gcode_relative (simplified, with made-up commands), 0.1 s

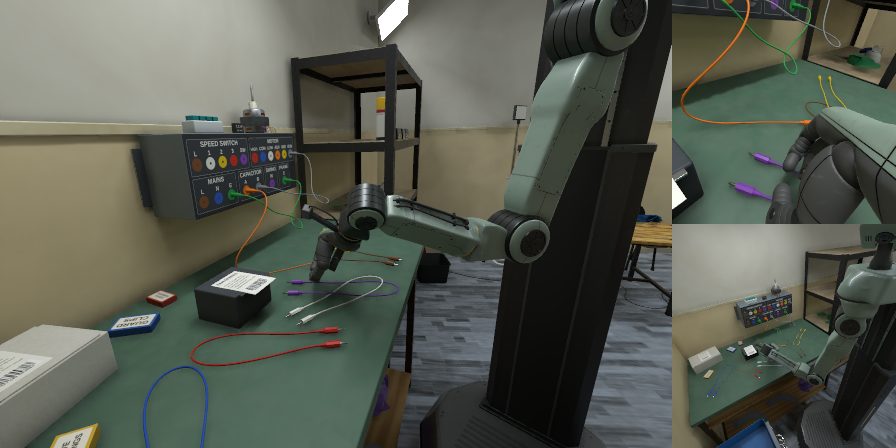R 428 -419 848, 30 -32 -90, -73 -69 0, 7, tips 22 37 129, 24 75 131, 8 52 89, -13 49 79. Base. Camera 868 90 1173, -69 -67 -28, -69 73 -3

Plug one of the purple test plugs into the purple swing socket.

G91 G1 X0.5 Y0.5 Z-0.9
